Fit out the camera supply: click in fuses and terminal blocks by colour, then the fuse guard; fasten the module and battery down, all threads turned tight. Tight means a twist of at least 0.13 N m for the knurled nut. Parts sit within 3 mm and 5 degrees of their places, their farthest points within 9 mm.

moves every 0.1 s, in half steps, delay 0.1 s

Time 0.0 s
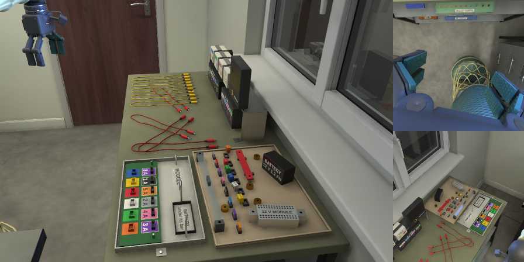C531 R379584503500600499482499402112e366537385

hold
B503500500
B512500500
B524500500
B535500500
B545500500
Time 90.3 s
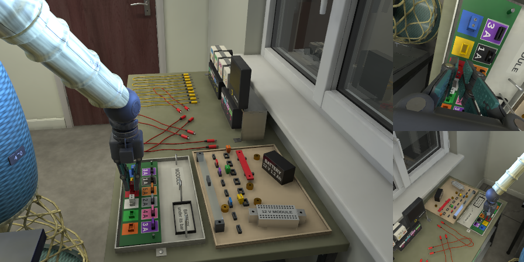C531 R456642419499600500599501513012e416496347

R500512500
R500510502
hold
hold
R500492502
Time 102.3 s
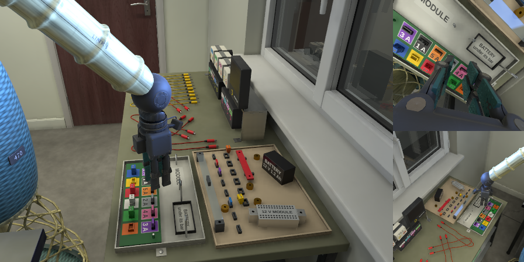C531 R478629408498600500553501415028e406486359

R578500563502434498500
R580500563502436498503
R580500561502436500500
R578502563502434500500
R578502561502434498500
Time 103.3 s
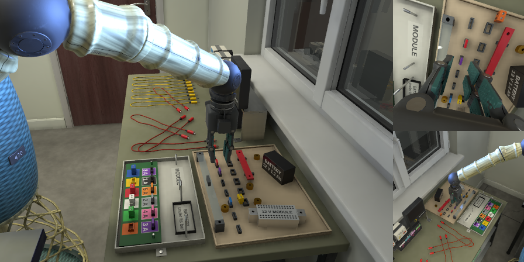C531 R518633438498600499599502513031e443520361

R500514502
hold
R498500500500500500500
hold
hold
R500516500500500500484
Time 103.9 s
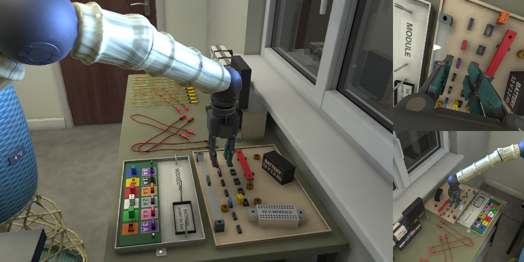C531 R518636439499600500599501515031e445523362

R500532500
R500538500
R500530500
R500520500
R500516502
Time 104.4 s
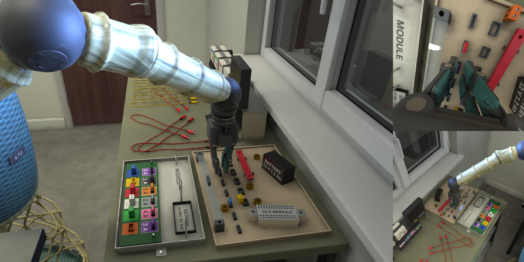C531 R518644439499600500599501515015e447526363

R500512502
hold
hold
R498500500500500500485
hold
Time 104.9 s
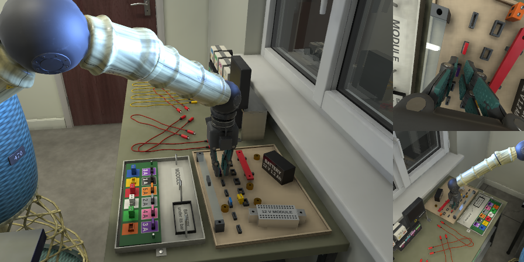C531 R518646439499600500599501515015e448527364

hold
R500500500
hold
hold
R500480500
R498454500
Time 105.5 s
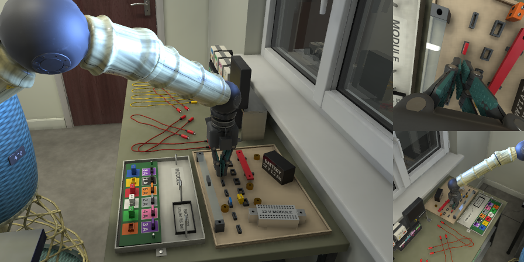C531 R518646439499600500599501515004e448527364

R494426501
R484412501e471458483
R451428500e462452478
R419456502e456446479
R399480506e454448484
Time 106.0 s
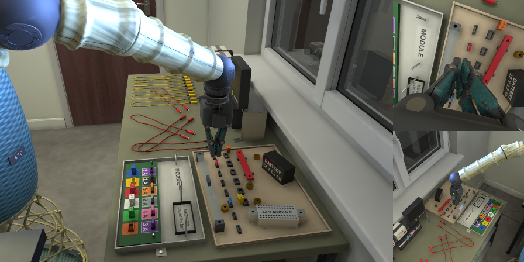C531 R511628439499600500599501515004e440517360

R395494506500502502500e457450487
R393502505e458456491
R393502505e458458493
R393504505e459462495
R397512506500502500500e464466500
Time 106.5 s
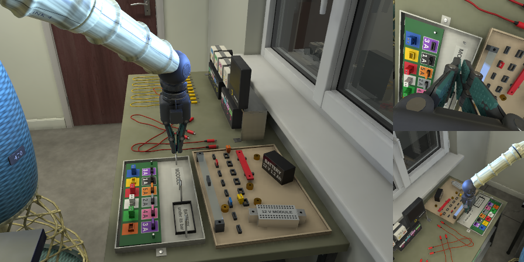C531 R483626441499600500599501514004e428504358

R416538505
R440562503
R468566502
R490552502
R500528500
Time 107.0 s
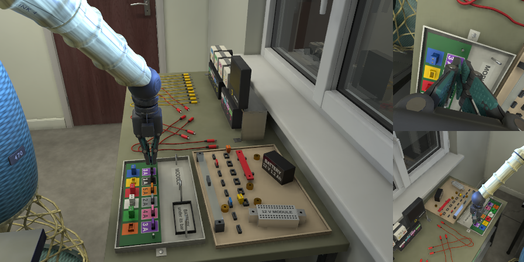C531 R466638442499600500599501513004e424499362

hold
hold
R498500500
hold
R500506500
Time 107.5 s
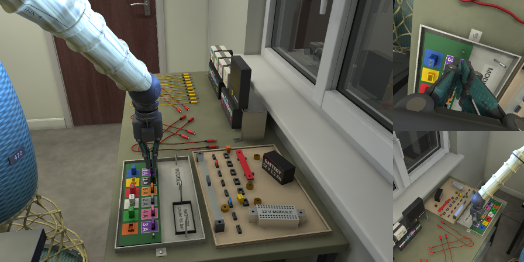C531 R466641442499600500599501513004e426501364

R500510500
R500514500
R500514500
R500516500
R500520500
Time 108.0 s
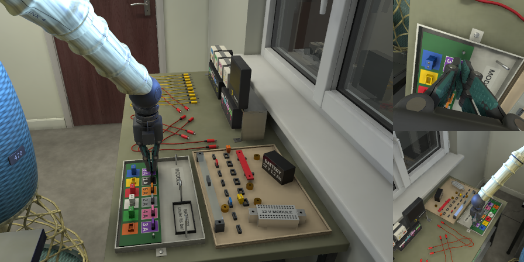C531 R466643442499600500599501513004e427502365

R500532500
R500538500
R500536500
hold
hold
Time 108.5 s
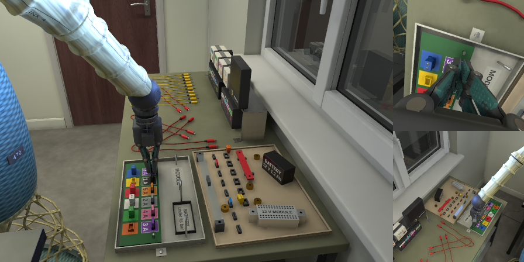C531 R466644441500600500599500513004e428502366

R500520500
R500506500e505506493
R500500500
R500498500
hold
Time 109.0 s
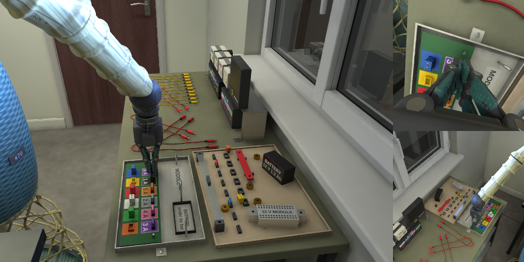C531 R466644441499600500599501513004e428502365

hold
R500496500500500500510
hold
hold
hold
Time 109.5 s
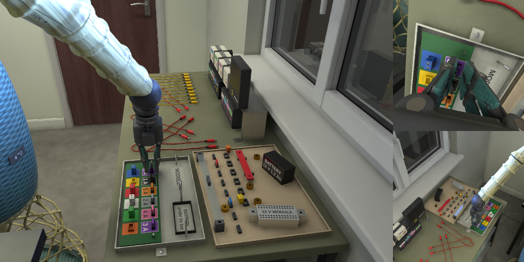C531 R466644441499600500599501513016e428502365

R500492500
R500472500
R508450497
R520432488
R545438478500498502504
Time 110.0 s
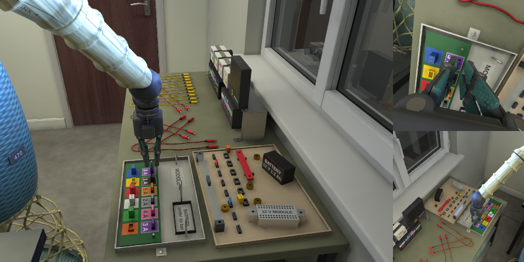C531 R467636441499600500599501513016e425500362

R571460465500496502500
R588486456500494500508e525534457
R591498453498494500500e530538462
R591500453498494500503
R592500455500494498500
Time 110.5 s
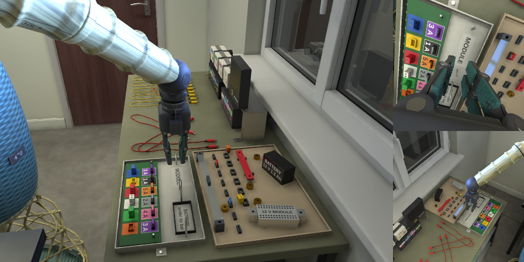C531 R488629430498600500598502517026e427505350

R592500455500494498504
R589500454500494498500
R590502456500496498503e529542481
R592500455500496498500e531546482
R590506456500494498503
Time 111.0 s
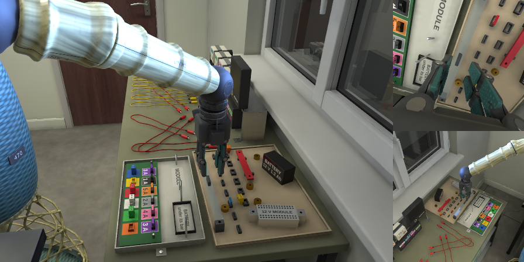C531 R512629418498600500597501522034e435516344

R586512456500494498500
R567522466
R540532483500498498500
R515530495
R504514499
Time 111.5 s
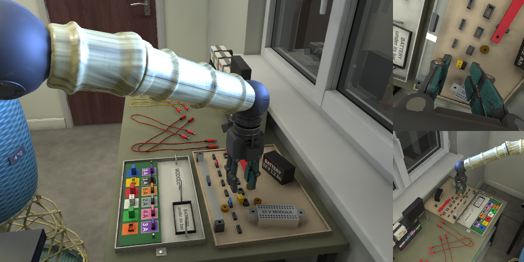C531 R530634409499600500597501526038e443527342

hold
hold
R498500500500500500481
hold
hold
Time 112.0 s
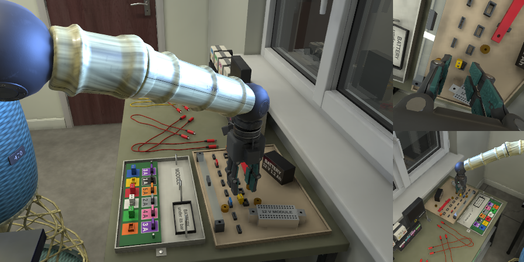C531 R530635409499600500597501526033e443527342

R500500502
R500504502
R502518502500498500500
R502532502
R502536502e514522502
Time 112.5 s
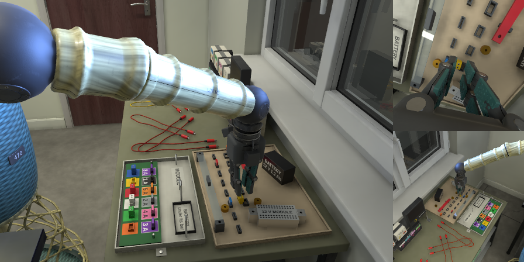C531 R530638409499600500596501527019e444528343

R500530502
R500522500
R500518500
R500512502
R500506502
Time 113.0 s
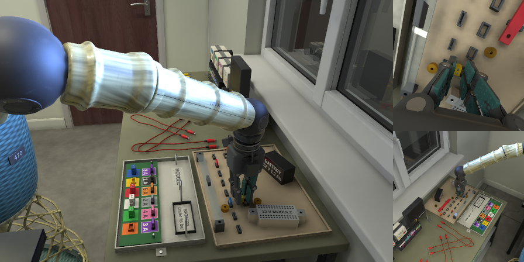C531 R530645409499600500596501527019e446532343

hold
R498500500500498500481
hold
hold
R502500500
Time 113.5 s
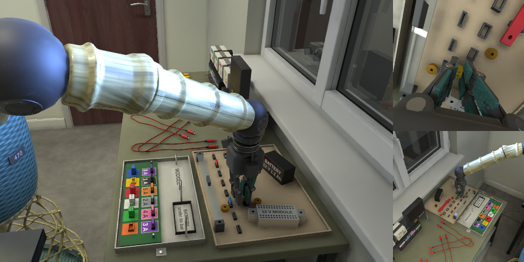C531 R530645409499600500596501528012e447533343

hold
hold
R500478500
R500452500
R492422503
R479410506500502500500e470456491
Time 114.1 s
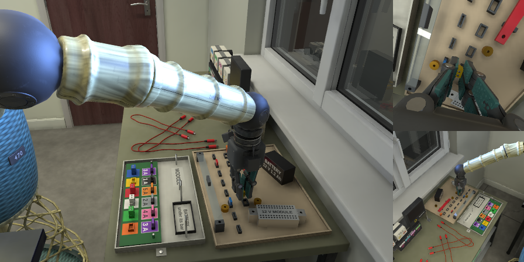C531 R530639409499600500596501528012e445530343

R448428513498504500500e461450487
R416458521500506502500
R399482526500506502500
R395494527500506502500
R393500527500506502500
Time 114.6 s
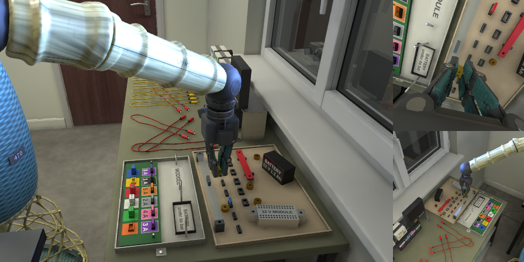C531 R511625414500600500597500524012e434516340

R393500527500506502500e461458499
R393500527500506502500e464460500
R393502529500506502500e462460505
R393502529500504502500e461460511
R393502527500506502500e460462513
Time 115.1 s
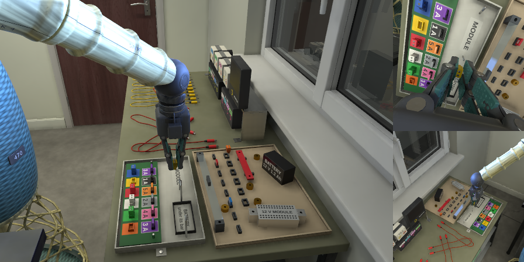C531 R483625422500600500598501518012e423503341

R393504527500506502500e462462517
R397512526500506502500e468466524
R415536523e487480533
R438562517500504502500e509496541
R467568510e523510539
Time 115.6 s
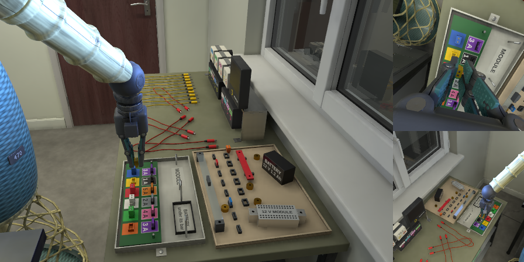C531 R457631428499600500599501514012e414494348

R489556504e525514528
R500530500e517510513
R500508500e505502505
hold
hold
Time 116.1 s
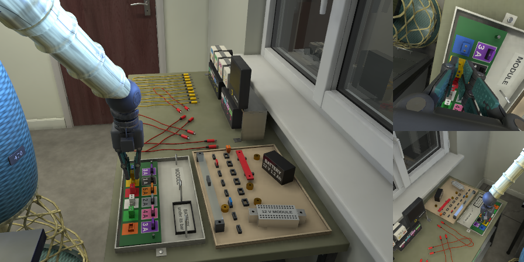C531 R454640429499600500599501513012e418496354

R500504500
R500510500
R500512500
R500512500
R500514500
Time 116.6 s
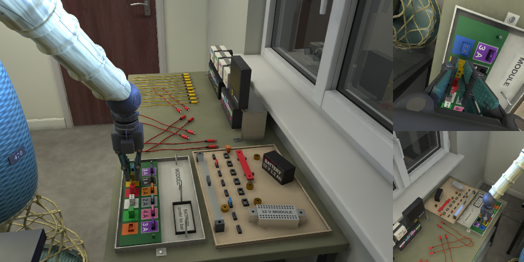C531 R454642429499600500599501513012e419496355

R500514500
hold
hold
hold
R498492502
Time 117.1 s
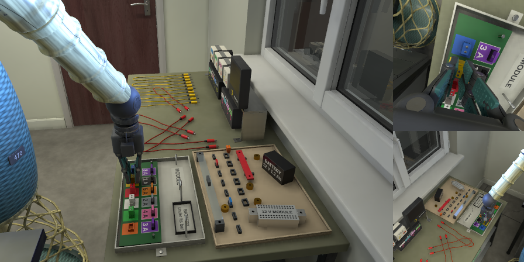C531 R454644429499600500599501513012e420496357

R498484502
R498486502
R498492502
R500514500
R502522500
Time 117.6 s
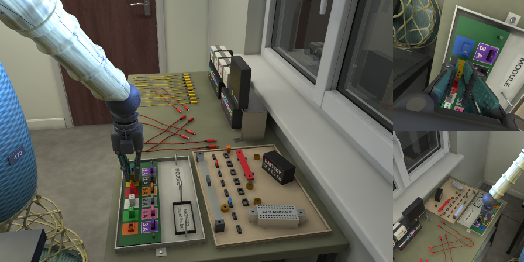C531 R454642429499600500599501513012e419496356

R500528500
R500526502
R500532502
R500534502e520516511
Re520516511
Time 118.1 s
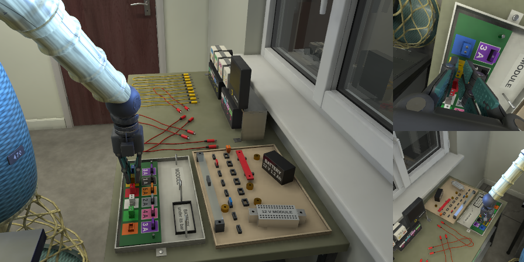C531 R454644429499600499599501513012e420496357

hold
hold
R500520502
R500504502
R498498502
R498494502
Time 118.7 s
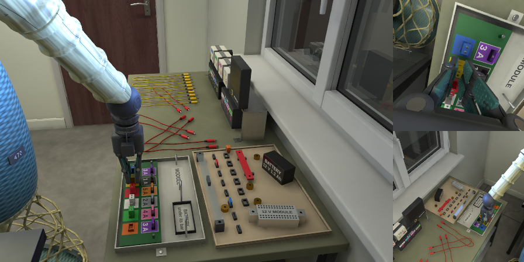C531 R454644429499600500599501513012e420497356

hold
hold
R500494502500500500511
hold
hold
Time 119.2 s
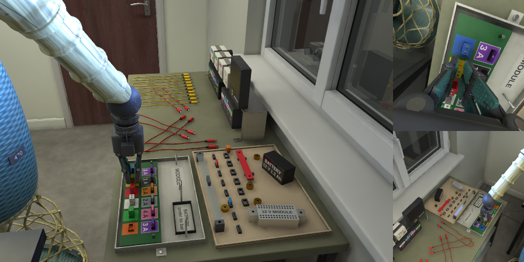C531 R454644429499600499599501513013e420496357

hold
R500490500
R498472500
R507450505500498500500e482494469
R525436514
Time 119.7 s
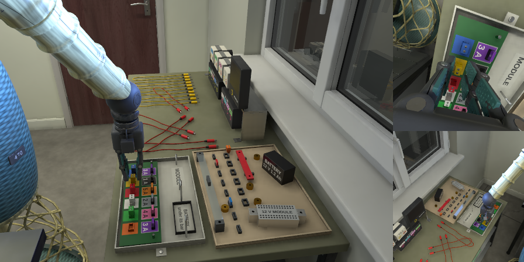C531 R454640429499600499599501513023e418495355

R552442527500498500503
R572466540500496500500
R586488550500494500504
R590498549
R588500549500496500500
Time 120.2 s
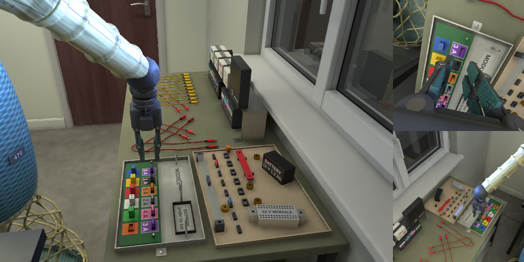C531 R469629437499600499599501516028e422498355

R586500550502494500500e553544535
R588500551502494498504e551548536
R590502549500496498500
R590502549500496498500
R590500549502496498500
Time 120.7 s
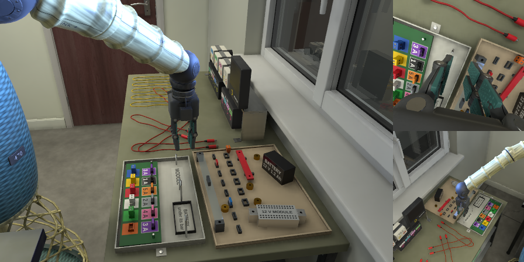C531 R493629450498600499598502520032e435510365

R588500549502494498504
R588500549
R588506549500496498500e542560554
R586514548500494498500
R567526537
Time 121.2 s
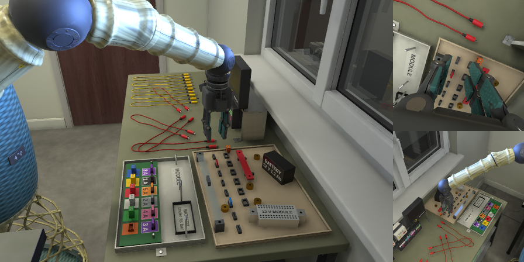C531 R517629463498600500597502525036e447525379

R538534522
R516530507502500498503
hold
R500504500500500498500
R498500500
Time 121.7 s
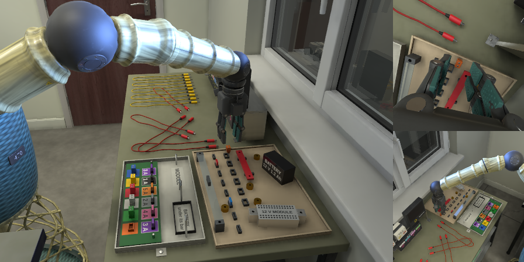C531 R528635468498600500596502527039e452535386

hold
hold
hold
hold
R500514502500512500483
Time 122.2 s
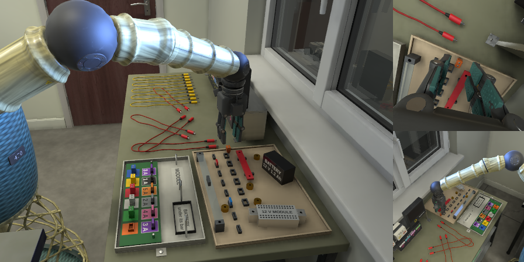C531 R527636468499600500596501527039e452534386

R500530502500522500500
R500536502500516500500
R500530500
R500522500
R500514500
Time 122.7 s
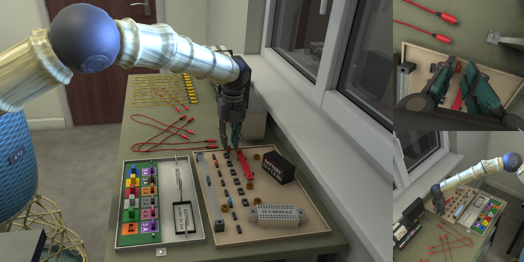C531 R528642469499600500599501516022e453536388

R500508500
R500504500
hold
R500500500500500500478
hold
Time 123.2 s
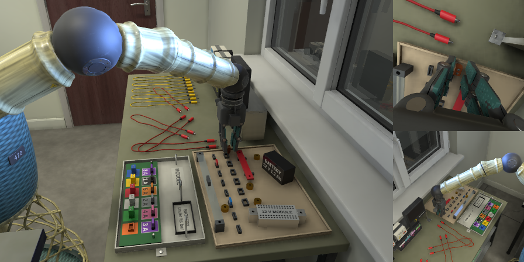C531 R528644469499600500599501516022e454537388

hold
hold
hold
hold
R500480500
R498456500e492482491
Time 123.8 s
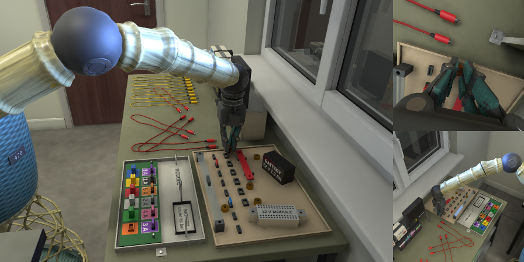C531 R528644469499600500599501516012e454537388

R495426497e485468484
R490414490e478458479
R471426464
R451452440
R440476423
